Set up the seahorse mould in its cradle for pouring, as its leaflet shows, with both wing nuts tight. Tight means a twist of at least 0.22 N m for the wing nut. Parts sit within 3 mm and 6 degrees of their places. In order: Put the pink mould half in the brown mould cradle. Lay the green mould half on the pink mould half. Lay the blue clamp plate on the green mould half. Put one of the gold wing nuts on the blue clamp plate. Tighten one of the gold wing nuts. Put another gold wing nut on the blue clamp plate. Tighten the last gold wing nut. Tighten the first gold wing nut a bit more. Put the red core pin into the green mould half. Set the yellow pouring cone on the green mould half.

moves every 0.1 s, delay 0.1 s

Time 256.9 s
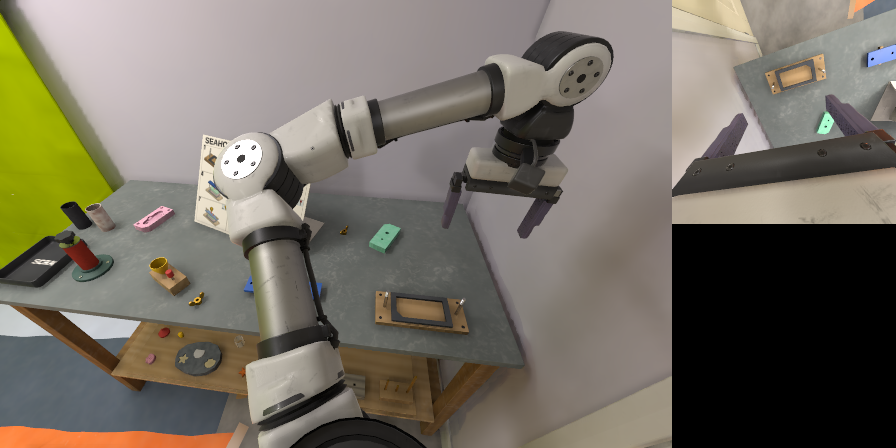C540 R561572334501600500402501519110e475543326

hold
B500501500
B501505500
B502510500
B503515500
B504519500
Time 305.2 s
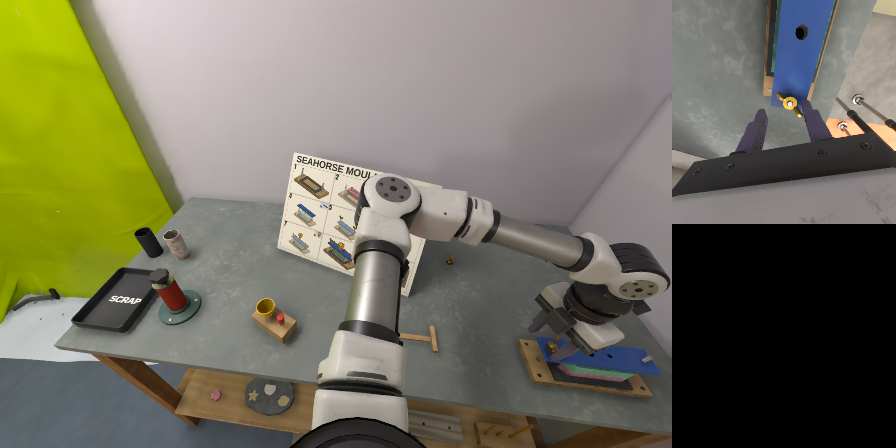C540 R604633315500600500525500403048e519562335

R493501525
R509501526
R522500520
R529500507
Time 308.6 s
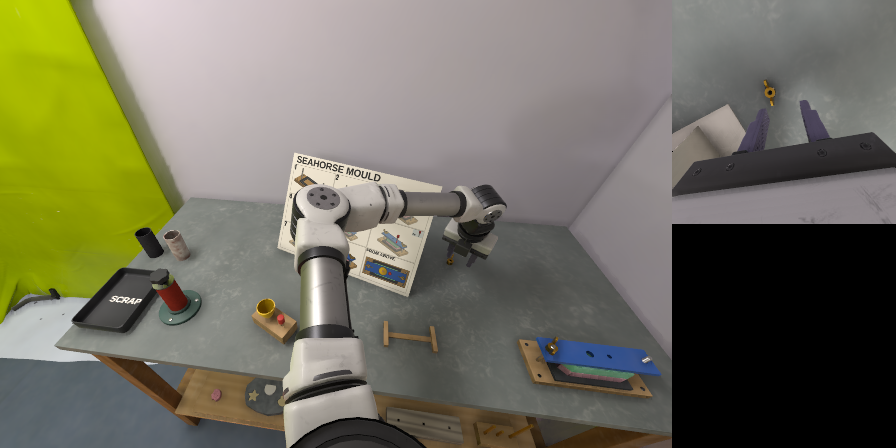C541 R585640379516596521580500439044e492570336

R499502505501499499500
hold
hold
hold
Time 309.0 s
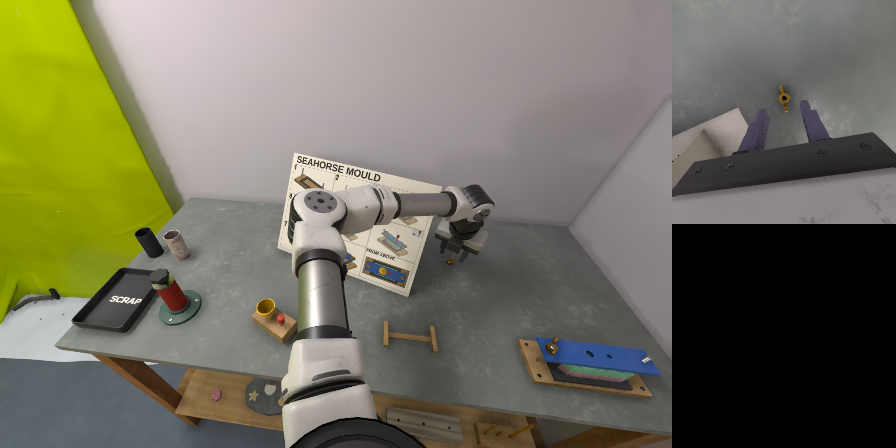C540 R584641382516596522581500441044e491570337

hold
hold
R501499499
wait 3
R502511503
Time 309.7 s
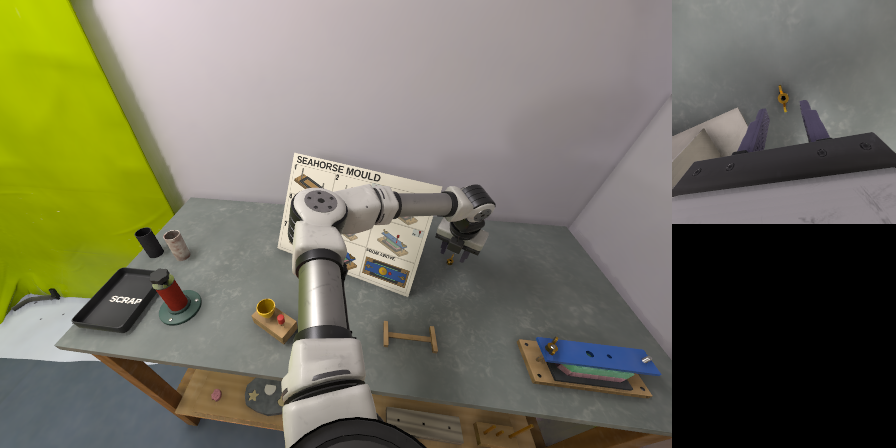C540 R584641382516596522581500441044e491570337

R503522505
R504525506
R503521505
R502512503
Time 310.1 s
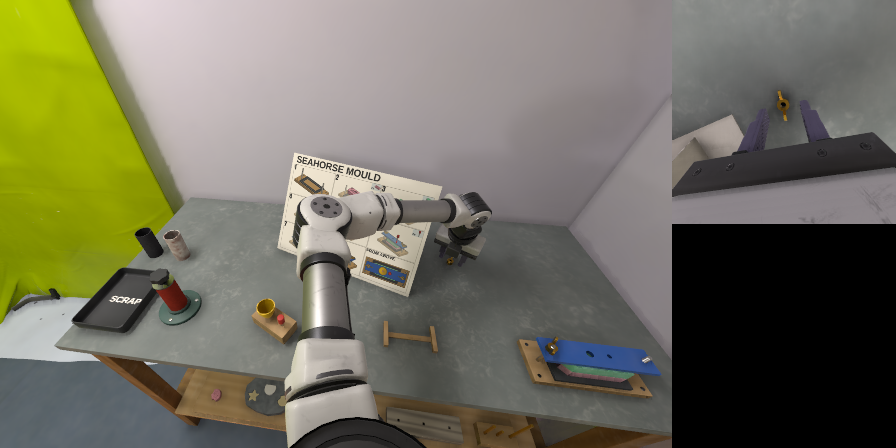C541 R585648384516596522581500441044e494574337

R501504501
hold
R500500500500500500460
R500500500500500500460
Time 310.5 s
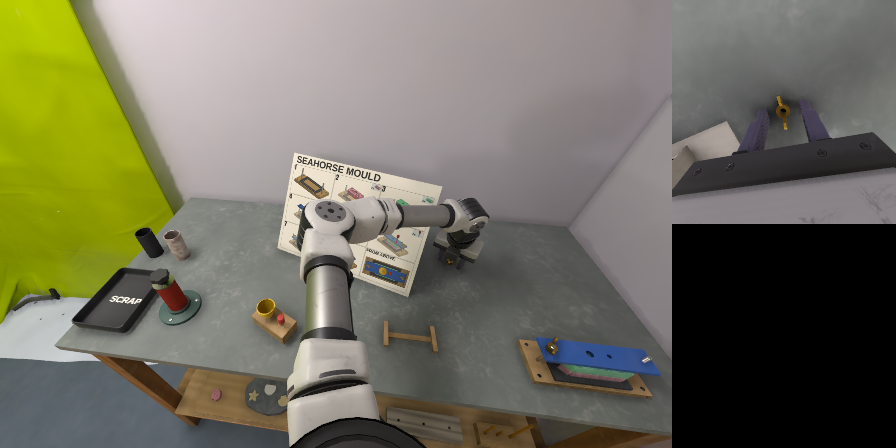C540 R586651384516596522581500441044e495576337

R500500500500500500460
R500500500500500500460
hold
hold
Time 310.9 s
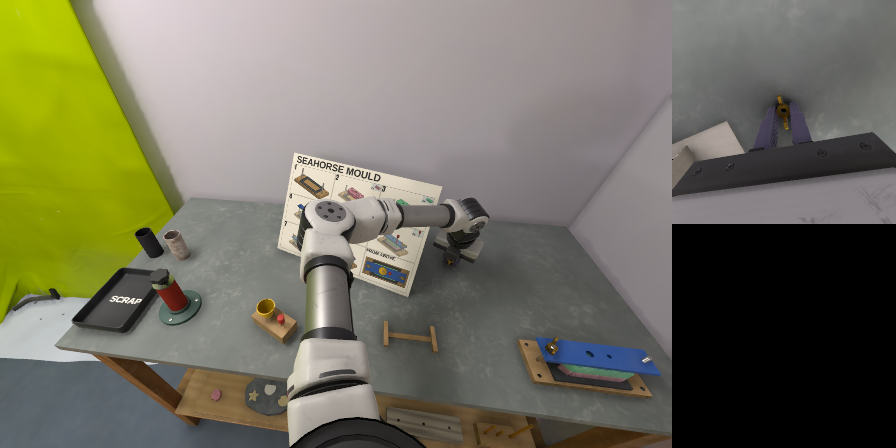C540 R586651384516596522581500441017e495576337

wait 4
R500487500
R501474498
R507471492
R515477482
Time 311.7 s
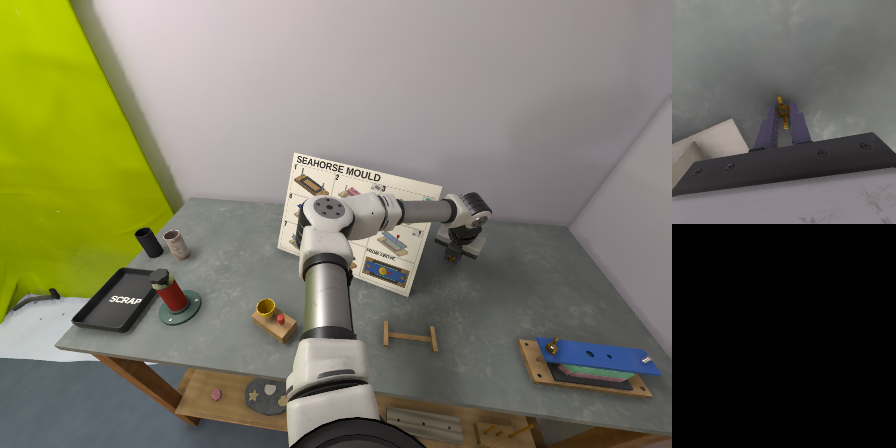C541 R586646384516596522581500441017e494573337

R526483470
R535487459
R539488455
R539488454
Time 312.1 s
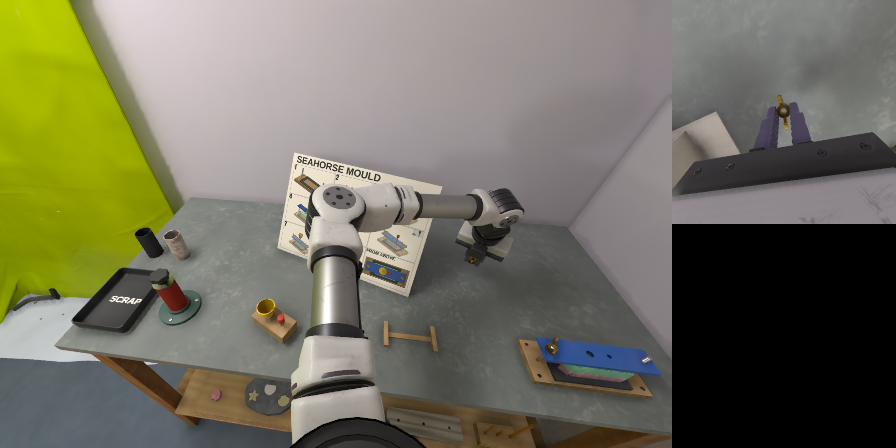C540 R599637369516596522581500441017e503567337

R539488454
R539488454
R540488454
R540488454
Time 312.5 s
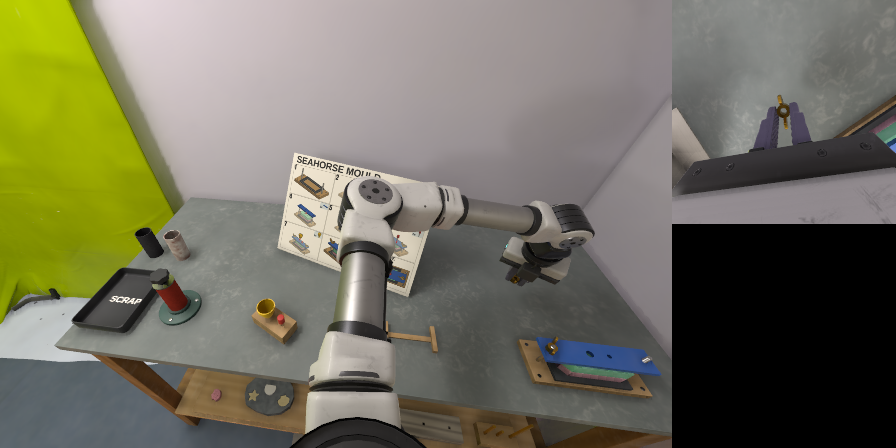C540 R613632352516596522581500441017e515564336

R540488455
R539489455
R540493454500500499500
R540496454
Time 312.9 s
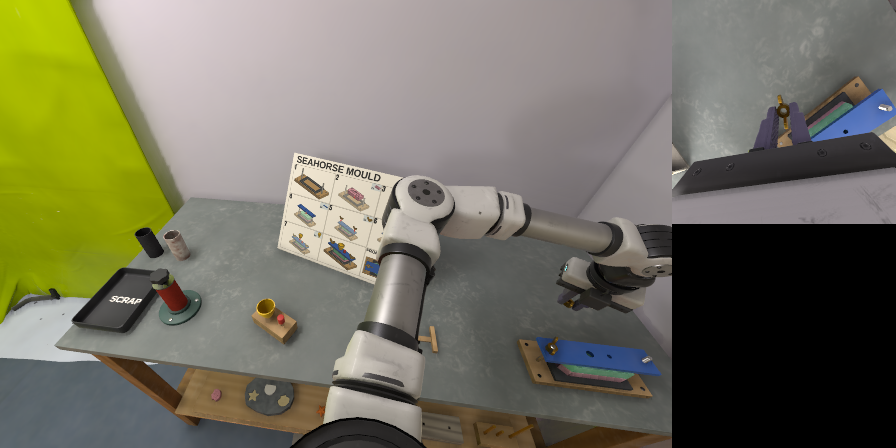C540 R633627330516596522581500441017e537561330

R539500455
R536503458
R529505467
R520504477
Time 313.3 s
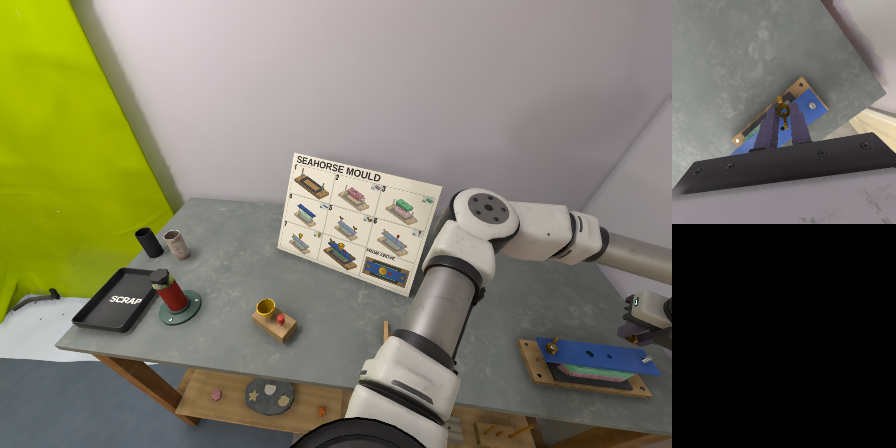C540 R648627313516596522581500441017e551562323

R510502488
hold
hold
hold
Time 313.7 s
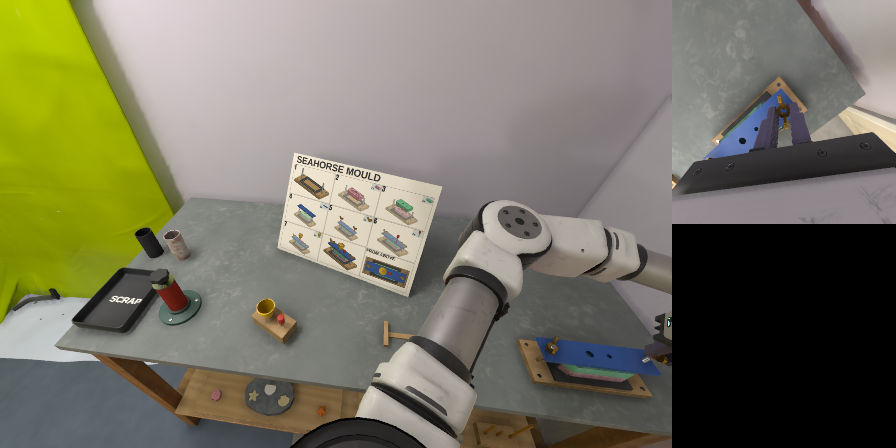C540 R653628307516596522581500441017e557563319

hold
R500504501
R500509502
R500513501
R500513500
